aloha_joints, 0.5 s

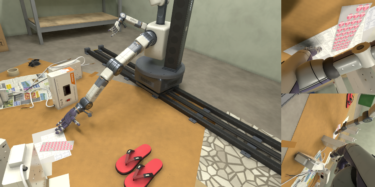R joints 69 40 -52 79 113 -76 -134, 641 -133 389, 63 55 -55, -75 63 -23, 72, tips 15 -12 123, 15 105 124, 6 44 74, -10 40 66, -22 39 59. L joints 32 69 -102 34 -18 -27 -3, 310 939 114, 30 92 26, -20 -21 96, 96, tips 123 -4 33, 24 -136 105, 3 -153 102, -18 -145 97, -39 -123 85. Torso joints 18. Base. Camera -522 1522 962, 35 -76 -55, -89 -46 7
[0.555, 1.196, -1.780, 0.590, -0.314, -0.478, -0.044, 1.00, 0.123, -0.004, 0.033, 0.024, -0.136, 0.105, 0.003, -0.153, 0.102, -0.018, -0.145, 0.097, -0.039, -0.123, 0.085, 1.201, 0.700, -0.904, 1.380, 1.975, -1.332, -2.331, 0.75, 0.015, -0.012, 0.123, 0.015, 0.105, 0.124, 0.006, 0.044, 0.074, -0.010, 0.040, 0.066, -0.022, 0.039, 0.059, 0.018, 0.000, 0.000, 0.000]

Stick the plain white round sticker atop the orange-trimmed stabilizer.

[0.549, 1.158, -1.776, 0.506, -0.322, -0.432, -0.025, 1.00, 0.123, -0.004, 0.033, 0.024, -0.137, 0.104, 0.007, -0.152, 0.103, -0.018, -0.145, 0.097, -0.039, -0.123, 0.085, 1.201, 0.700, -0.905, 1.379, 1.975, -1.332, -2.331, 0.74, 0.015, -0.013, 0.123, 0.015, 0.105, 0.124, 0.006, 0.044, 0.074, -0.010, 0.040, 0.066, -0.021, 0.039, 0.059, 0.017, 0.000, 0.000, 0.000]
